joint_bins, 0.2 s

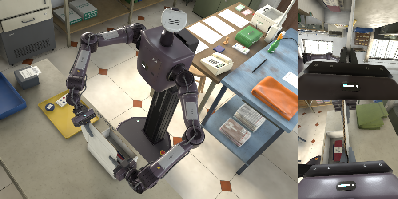R joints 89 11 -97 64 -44 34 -122, 567 144 210, -12 74 -67, 99 15 0, 3. L joints 61 61 -71 60 -66 69 11, 539 300 188, 14 -97 -21, 99 14 0, 8. Torso joints 729. Base. Camera 930 785 1364, -50 -45 -74, -79 58 18

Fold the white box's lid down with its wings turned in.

128 128 128 128 128 128 128 36 128 128 128 128 128 128 128 1 128 128 128 128
